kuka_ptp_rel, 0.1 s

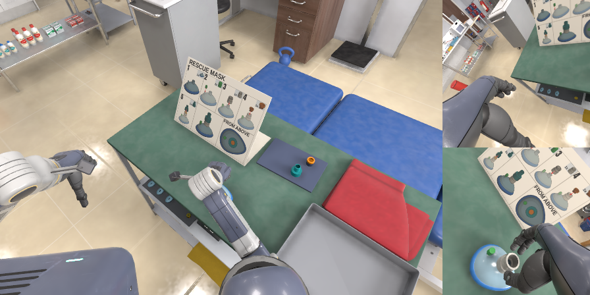R joints 29 25 -51 106 -7 -93 42, 503 -178 95, 2 -2 -100, 94 -35 2, 37, tips 15 20 124, 24 72 125, 5 73 125, -10 42 58, -22 42 52. L joints 37 83 -51 119 62 -115 61, 431 145 331, 0 0 -100, -100 0 0, 96, tips 15 12 123, 21 -106 124, 4 -106 125, -13 -107 122, -28 -104 102. Torso joints 611. Base. Camera 42 -163 888, 61 -6 -79, -16 -99 -5

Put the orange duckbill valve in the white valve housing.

R: PTP_REL {A1 1.89, A2 0.97, A3 1.52, A4 0.48, A5 1.92, A6 -0.27, A7 -2.73}
R: GRIP(42.6)
R: SET_middle({middle_x 0.5, middle_y -1.1, middle_z 0.0})
R: SET_ring({ring_x 0.0, ring_y -0.6, ring_z 1.8})
L: PTP_REL {A1 -0.05, A2 0.03, A3 -0.01, A4 0.00, A5 0.00, A6 -0.02, A7 0.04}
